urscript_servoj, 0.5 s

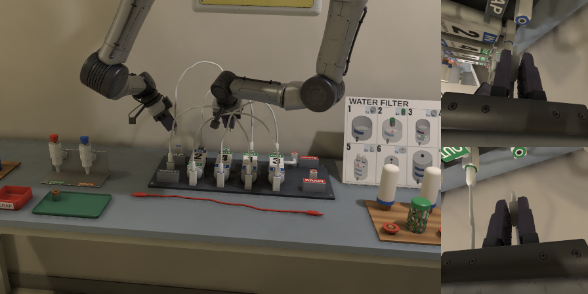R joints 3 -2 -63 86 -26 -80 74, 309 80 160, 48 -7 -87, 15 99 0, 13. L joints -15 26 -4 93 59 -69 -83, 311 290 136, 12 -54 -84, 98 21 0, 13. Torso joints 633. Base. Camera -1172 -33 678, 92 9 -38, 11 -99 2
servoj([0.0548, -0.0308, -1.0935, 1.4973, -0.4559, -1.3930, 1.2926]) # right
rq_move(221) # right
servoj([-0.2643, 0.4530, -0.0678, 1.6238, 1.0272, -1.2013, -1.4542]) # left
rq_move(221) # left
set_torso([0.633])
set_base([0.000, 0.000, 0.0000])

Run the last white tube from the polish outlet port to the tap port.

servoj([0.0713, -0.1044, -1.1034, 1.2467, -0.5612, -1.2470, 1.4363]) # right
rq_move(255) # right
servoj([-0.2139, 0.4196, -0.1022, 1.5217, 0.9990, -1.1563, -1.4812]) # left
rq_move(255) # left
